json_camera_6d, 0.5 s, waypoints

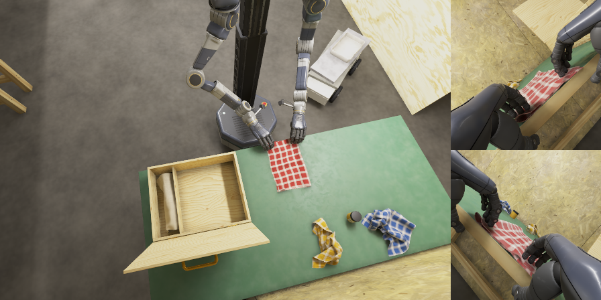R 232 -31 1329, 35 75 56, 48 37 -80, 47, tips 15 16 125, 21 78 125, 4 78 125, -13 78 122, -28 80 110. L 369 -61 1340, -7 85 52, 11 -51 85, 44, tips 15 -17 125, 21 -76 125, 4 -76 125, -13 -77 121, -28 -78 109. Base. Camera 2060, 0 -39 -92
{"right": {"position": [0.232, -0.031, 1.329], "rotation": [0.806, -0.546, 0.230, 0.479, 0.372, -0.795], "gripper": 0.047, "thumb": [0.015, 0.016, 0.125], "index": [0.021, 0.078, 0.125], "middle": [0.004, 0.078, 0.125], "ring": [-0.013, 0.078, 0.122], "little": [-0.028, 0.080, 0.110]}, "left": {"position": [0.369, -0.061, 1.340], "rotation": [-0.992, -0.117, 0.057, 0.109, -0.509, 0.854], "gripper": 0.044, "thumb": [0.015, -0.017, 0.125], "index": [0.021, -0.076, 0.125], "middle": [0.004, -0.076, 0.125], "ring": [-0.013, -0.077, 0.121], "little": [-0.028, -0.078, 0.109]}, "base": [0.000, 0.000, 0.000]}

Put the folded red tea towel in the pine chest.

{"right": {"position": [0.233, -0.032, 1.330], "rotation": [0.806, -0.545, 0.229, 0.464, 0.343, -0.817], "gripper": 0.038, "thumb": [0.015, 0.021, 0.124], "index": [0.021, 0.074, 0.125], "middle": [0.004, 0.075, 0.125], "ring": [-0.013, 0.074, 0.122], "little": [-0.028, 0.075, 0.110]}, "left": {"position": [0.367, -0.064, 1.341], "rotation": [-0.990, -0.127, 0.056, 0.111, -0.480, 0.870], "gripper": 0.034, "thumb": [0.015, -0.022, 0.124], "index": [0.021, -0.072, 0.125], "middle": [0.004, -0.073, 0.125], "ring": [-0.013, -0.073, 0.122], "little": [-0.027, -0.075, 0.109]}, "base": [0.000, 0.000, 0.000]}
